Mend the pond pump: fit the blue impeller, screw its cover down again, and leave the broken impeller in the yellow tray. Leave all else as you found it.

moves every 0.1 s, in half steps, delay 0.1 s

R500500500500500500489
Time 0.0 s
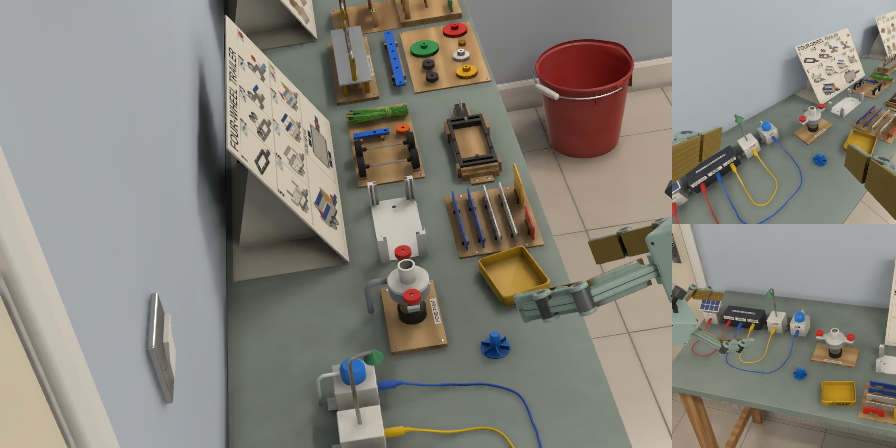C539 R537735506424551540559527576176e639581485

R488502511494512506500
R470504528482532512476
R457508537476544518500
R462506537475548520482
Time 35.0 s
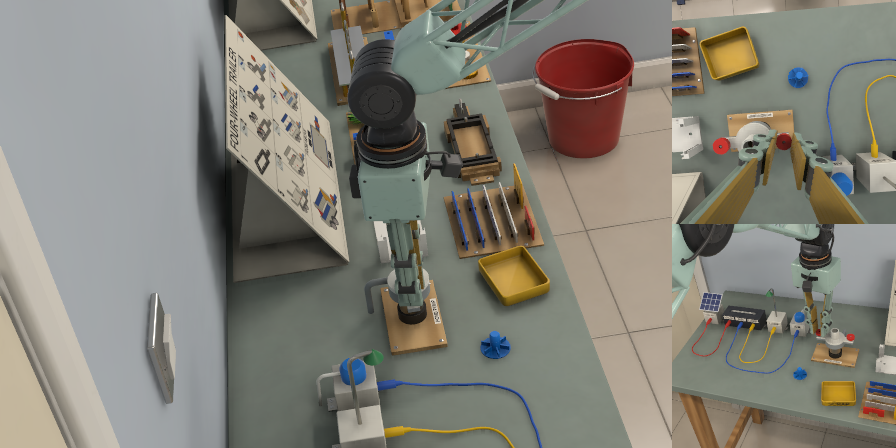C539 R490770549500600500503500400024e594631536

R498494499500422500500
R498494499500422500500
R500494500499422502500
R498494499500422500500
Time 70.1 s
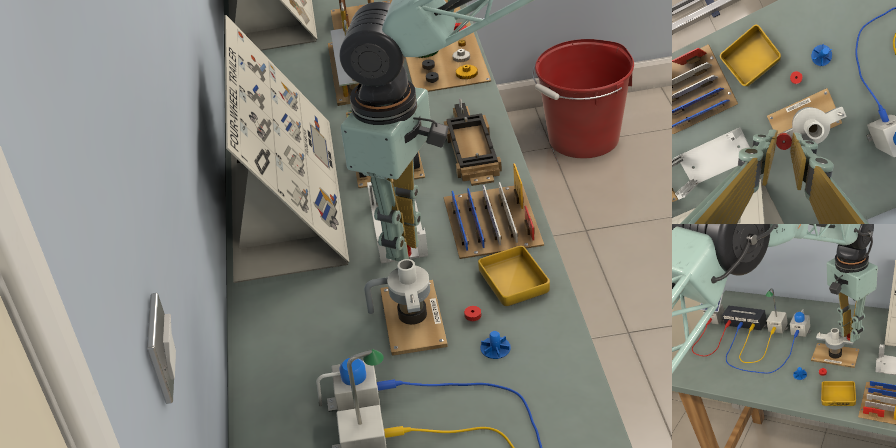C539 R488770574500600500475500403024e594637551

R500496500500420500500
R500496500500420500500
R500496500500422500500
R500496500500422500500
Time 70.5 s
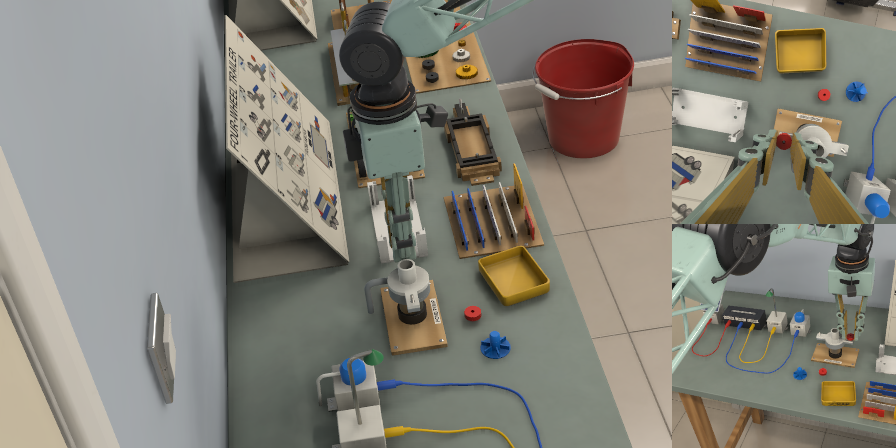C539 R488770574500600500536500407024e593637551

R500494500500420500500
R500494500500420500500
R500494500500422500500
R500494500500422500500
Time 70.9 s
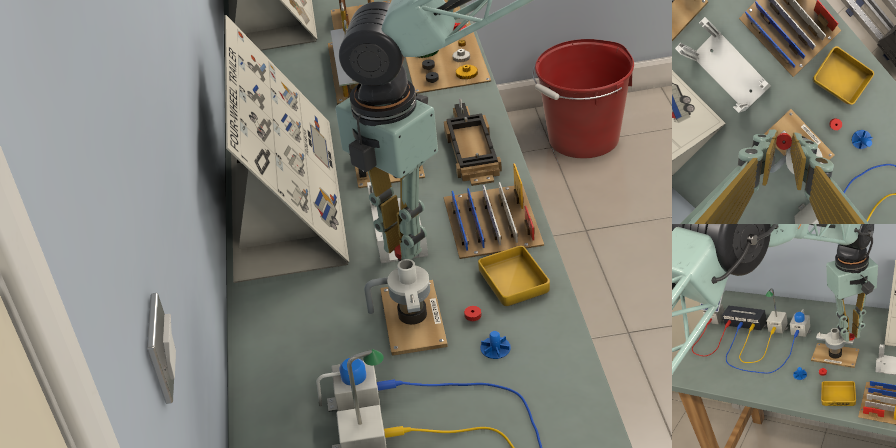C539 R488770574500600500579500439024e593637551

R500494500500422500500
R500494500500420500500
R500494500500420500500
R500494500500422500500
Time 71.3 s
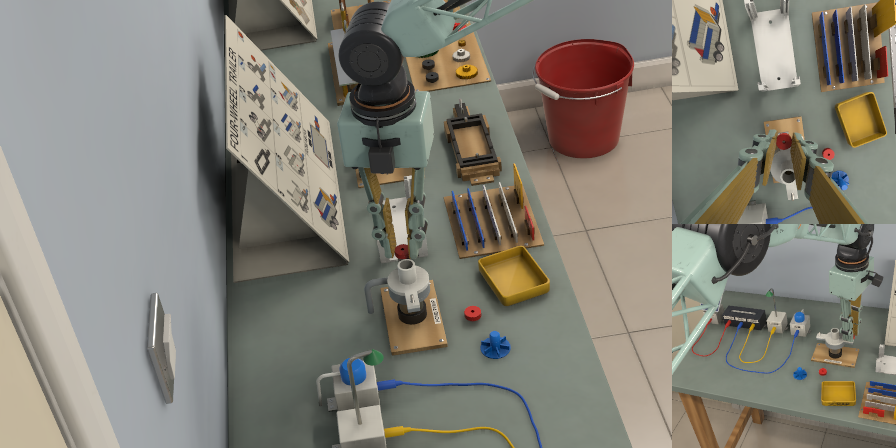C539 R488770574500600500600500504024e593638551

R500494500500422500500
R500494500500422500500
R500492500500420500500
R500492500500420500500
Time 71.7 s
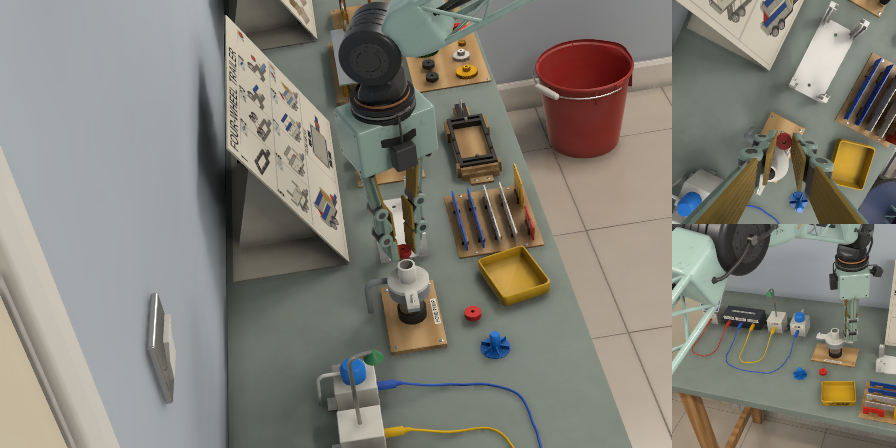C539 R488770574500600500584500554024e593638551

R500492500500422500500
R500492500500428500500
R500492500500456500500
R500492500500486500500
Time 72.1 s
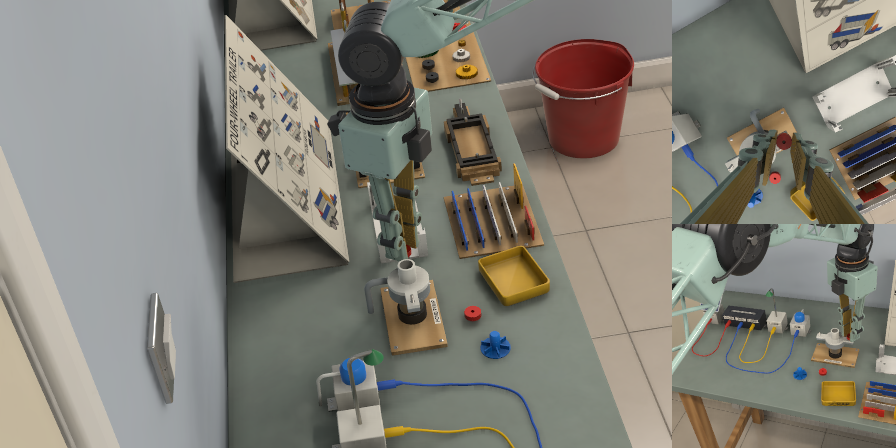C539 R488770574500600500542500591024e593638551

hold
hold
R500492500500500500510
R500492500500500500505
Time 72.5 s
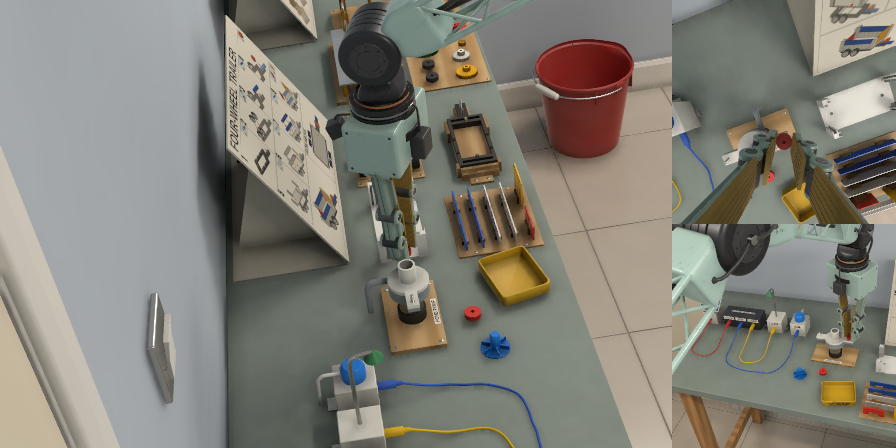C539 R488769574500600500540500592028e593638551

hold
hold
hold
hold
